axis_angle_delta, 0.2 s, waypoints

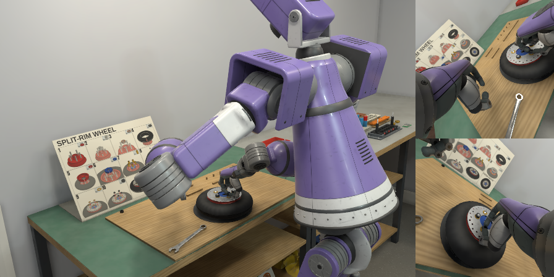R 326 11 67, 14 -4 -99, 98 -12 14, 2, tips 17 34 106, 18 58 109, 6 45 62, -10 43 56. L 357 196 122, 0 0 -100, -86 51 0, 9, tips 17 -30 106, 18 -64 108, 6 -43 74, -10 -40 66. Base. Camera -591 967 709, 69 -65 -31, -70 -71 -5

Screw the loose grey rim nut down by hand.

right position: 0.2 0.1 0.0; rotation: -0.15 0.05 0.99 17.4; gripper: 0.3; thumb: 0.0 -0.1 0.0; index: 0.0 0.1 0.0; middle: 0.0 -0.1 0.1; ring: 0.0 -0.1 0.0
left position: 0.0 0.0 0.0; gripper: 0.9; thumb: 0.0 0.0 0.0; index: 0.1 0.0 0.0; middle: 0.0 0.0 0.0; ring: 0.0 0.0 0.0
base: 0.0 0.0 0.0
